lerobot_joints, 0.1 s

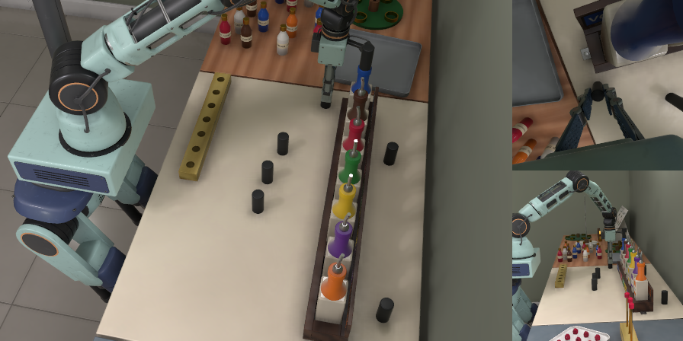R joints -20 54 30 82 -30 52 58, 482 365 834, 0 1 -100, 0 -100 -1, 25. Torso joints 339. Base. Camera 541 -785 1903, -13 62 -77, 98 21 0
{"j1.pos": -19.6, "j2.pos": 53.7, "j3.pos": 30.4, "j4.pos": 82.0, "j5.pos": -30.2, "j6.pos": 52.4, "j7.pos": 58.1, "grip.pos": 18, "t1.pos": 339.3, "forward.pos": 0.0, "left.pos": 0.0, "turn_left.pos": 0.0}

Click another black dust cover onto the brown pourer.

{"j1.pos": -19.2, "j2.pos": 52.0, "j3.pos": 30.9, "j4.pos": 81.9, "j5.pos": -29.3, "j6.pos": 54.1, "j7.pos": 57.6, "grip.pos": 1, "t1.pos": 339.4, "forward.pos": 0.0, "left.pos": 0.0, "turn_left.pos": 0.0}
